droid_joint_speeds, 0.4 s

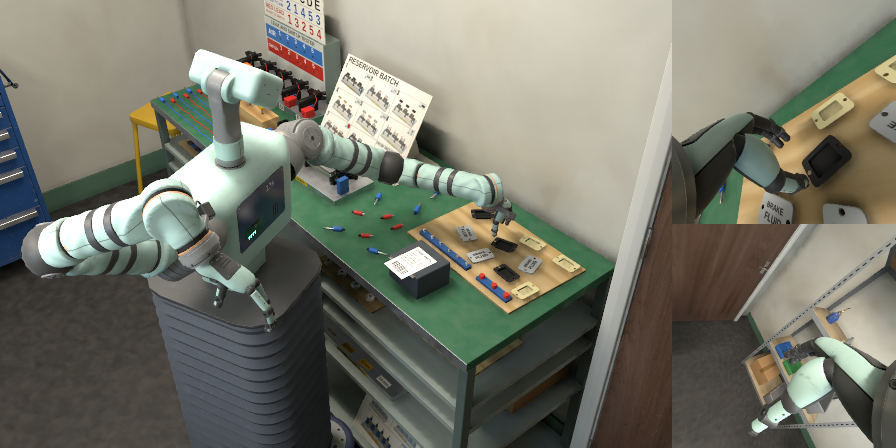R joints 44 127 -11 98 150 -93 41, 357 -433 503, 0 0 -100, 100 0 0, 81, tips 13 -10 103, 18 89 104, 3 90 105. L joints 32 49 -14 80 59 -125 131, 498 511 63, -2 0 -100, -12 -99 0, 49, tips 13 -9 104, 20 -70 105, 6 -70 105. Torso joints 311. Base. Camera 899 -1059 1284, -40 69 -60, 88 48 -4

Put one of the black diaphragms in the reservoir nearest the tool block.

[-0.01, 0.00, 0.01, -0.01, 0.00, 0.00, 0.00, 0.00, 0.000, 0.000, 0.000, 0.000, 0.000, 0.000, 0.000, 0.000, 0.000, 0.04, -0.04, -0.04, -0.10, -0.08, 0.11, -0.03, 0.39, 0.000, 0.000, 0.000, 0.000, 0.000, 0.000, 0.000, 0.000, 0.000, 0.000, 0.000, 0.000, 0.000]
